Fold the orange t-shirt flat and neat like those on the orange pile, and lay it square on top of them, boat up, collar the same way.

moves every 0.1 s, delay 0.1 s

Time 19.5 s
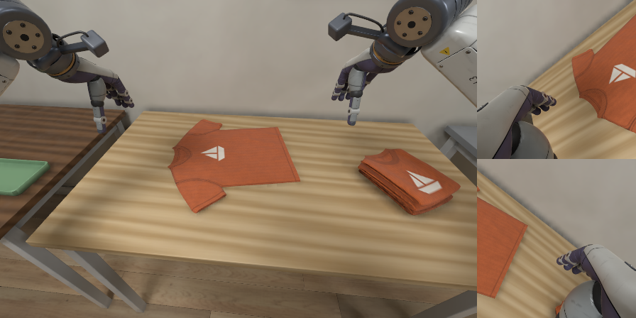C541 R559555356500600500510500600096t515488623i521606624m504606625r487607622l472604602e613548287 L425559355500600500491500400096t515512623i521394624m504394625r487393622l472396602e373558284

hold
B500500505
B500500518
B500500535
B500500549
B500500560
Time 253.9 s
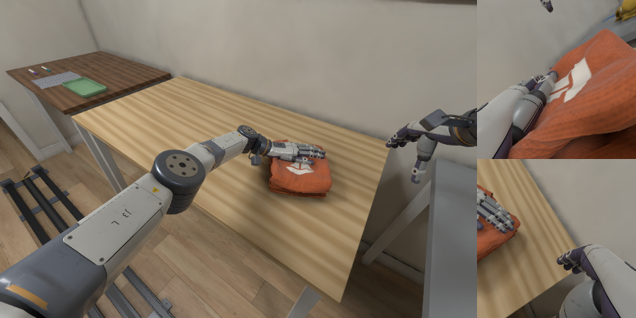C541 R598582341501600507506493600096t515488623i521606624m504606625r487607622l472604602e637559245 L548627377548588492412547492030t556397575i527357597m504347602r482355597l460377585e467573314

L499488500
L500487499
L499487499500499501500
L499486496500497502500
L497482491500496502500
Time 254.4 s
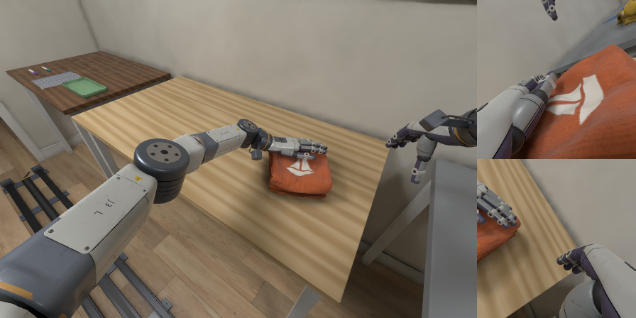C541 R598582341500600507506493600096t515488623i521606624m504606625r487607622l472604602e637559245 L548620377547588493412546491030t555396575i527357597m504347602r482355598l460377585e460568317

L495480485501496502500
L494479481501496502500
L493479478500496503500
L493481476500496503500
L493484474501494503500
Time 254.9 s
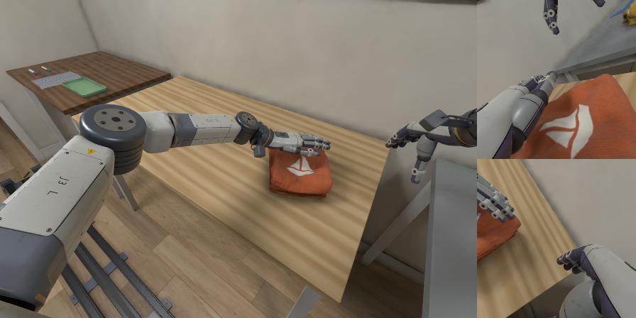C541 R598582341500600507506493600096t515488623i521606624m504606625r487607622l472604602e637559245 L545609366543590498411542483030t555396575i527357597m504347602r482355598l460377585e440549320

L493487473500492503500
L492490472500490503500
L491491469500489503500
L490491465499488503500
L489491463499488504500
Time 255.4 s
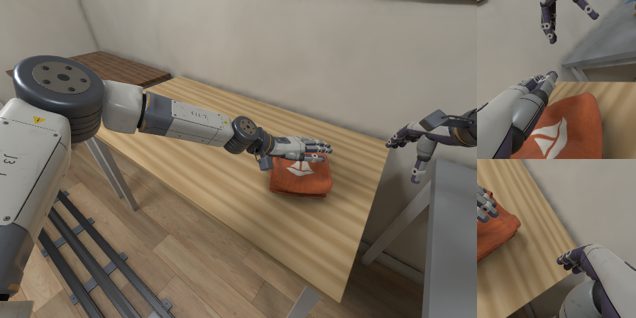C541 R598582341500600506506493600096t515488623i521606624m504606625r487607622l472604602e637559245 L540603351538592506414537466030t555396575i527357597m504347602r482355598l460377585e433529316

L489493462500488504500
L489494462500489504500
L489495462499488504500
L490496464499488504500e507476487
L491498466500489504500e503488493
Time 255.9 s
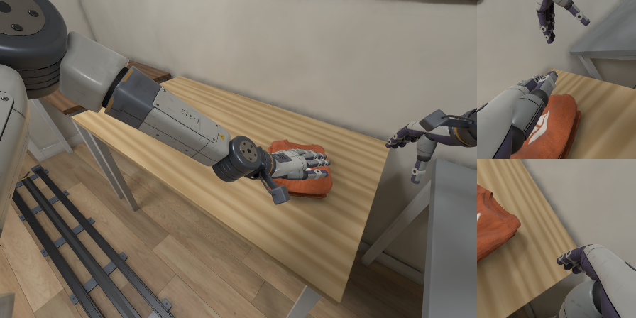C541 R598582341500600507506493600096t515488623i521606624m504606625r487607622l472604602e637559245 L533599331529595513421531447030t555396575i527357597m504347602r482355598l460377585e436510308

L492499468500489503500e502496498
L493500470499489502500e502502502
L493501471499489502500e501509506
L494500472499489502500e503513508
L494501472499489502500e508514508
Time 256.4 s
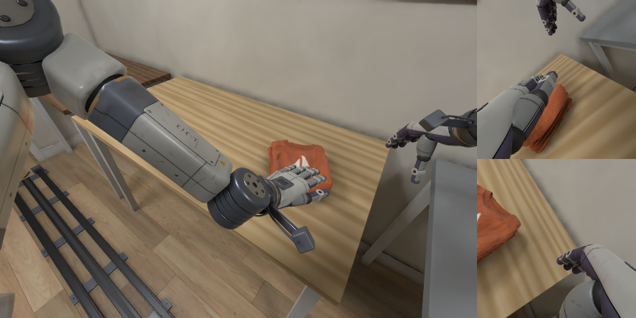C541 R598582341500600507506493600096t515488623i521606624m504606625r487607622l472604602e637559245 L529599314522596517433528431030t555396575i527357597m504347602r482355598l460377585e437512310

L494501472499490502500e513514507
L495502472499490502500e518511506
L496502474499489502500
L496503474499489502500
L496503476499490502500
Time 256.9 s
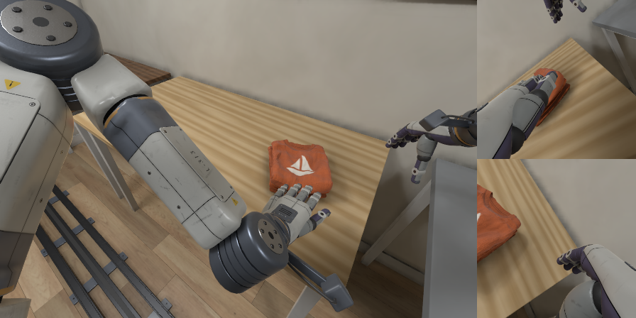C541 R598582341501600506506494600096t515488623i521606624m504606625r487607622l472604602e637559245 L526600300515597519448525418030t555396575i527357597m504347602r482355598l460377585e448517312

L496504478500490502500
L497504481500491502500e527512501
L498504484499493501500e520517503
L499503488499495501500e515515503
L499502493500497501500
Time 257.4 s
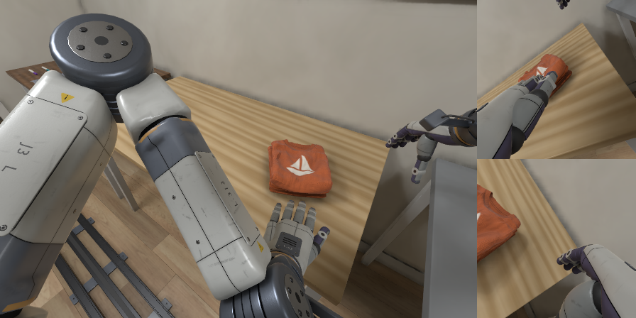C541 R598582341501600507506493600096t515488623i521606624m504606625r487607622l472604602e637559245 L524602290510597520460523411030t555396575i527357597m504347602r482355598l460377585e460523313

L500501496500498500500
hold
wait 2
Lt502501500i500501501l500499499
Lt518516509i498508509m500505506r500501502
Lt522544528i496520518m500519516r502510509l501502502
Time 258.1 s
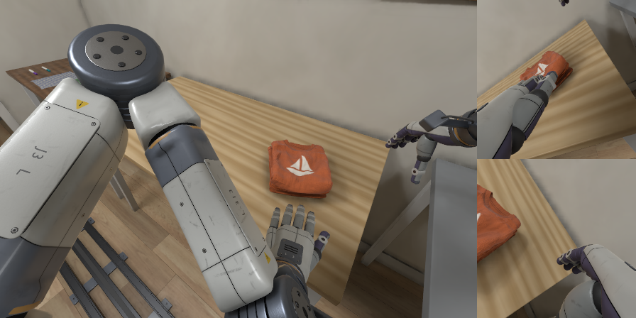C541 R598582341501600507506493600096t515488623i521606624m504606625r487607622l472604602e637559245 L524603289510597521462523410030t556397575i527357597m504347602r482355598l460377585e462524313

Lt504574543i495529522m500532520r503518515l505509510
Lt461590542i496528518m500534517r504527517l508511512
Lt445572525i498520510m500529509r503521512l509512511
Lt452543507r502518508l507512509
Lt475523497r501512505
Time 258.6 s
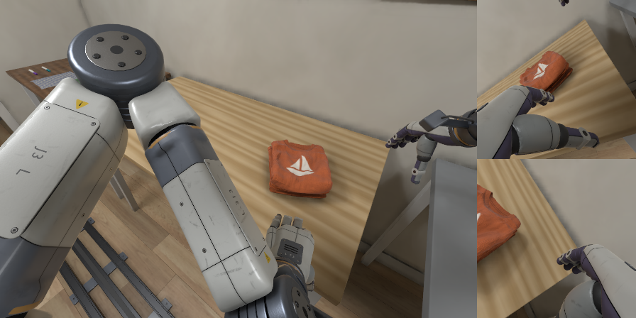C541 R598582341501600507506493600096t515488623i521606624m504606625r487607622l472604602e637559245 L524603289510597521462523410091t533497626i521392623m505389625r487384618l469389597e462524313

Lt490511497
Lt495506498
Ll501501501
hold
hold
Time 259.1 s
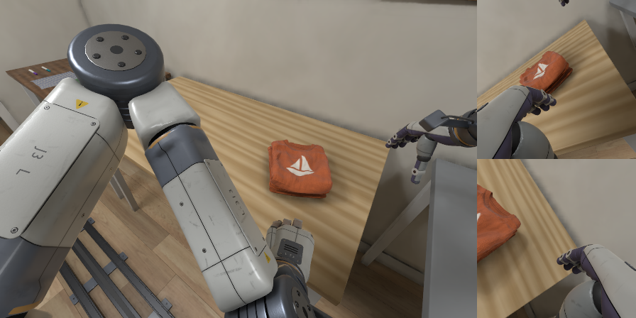C541 R598582341501600507506493600096t515488623i521606624m504606625r487607622l472604602e637559245 L524603289510597521462523410096t515512623i521395624m505394626r487393621l472395602e462524313

Ll500499500
hold
hold
hold
hold
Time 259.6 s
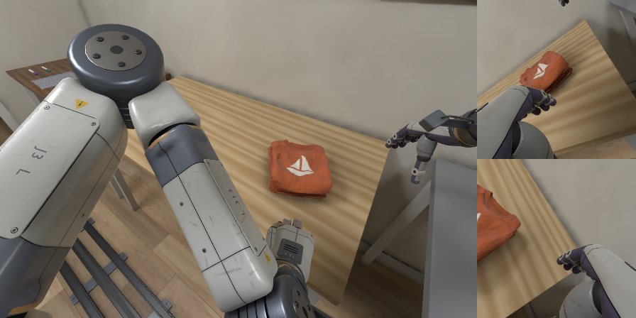C541 R598582341501600507506493600096t515488623i521606624m504606625r487607622l472604602e637559245 L524603289510597521462523410096t515512623i521395624m505394626r487393621l472397603e462524313

hold
hold
hold
hold
hold
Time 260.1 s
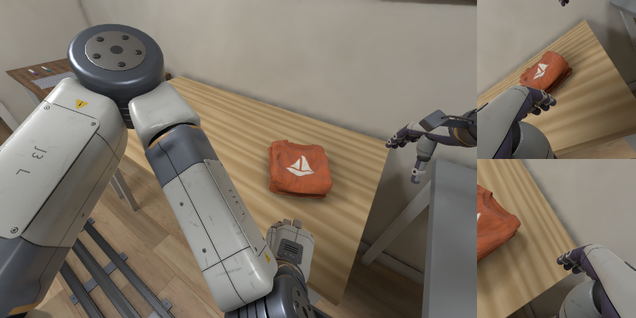C541 R598582341501600507506493600096t515488623i521606624m504606625r487607622l472604602e637559245 L524603289510597521462523410096t515512623i521395624m505394626r487393621l472397603e462524313

done
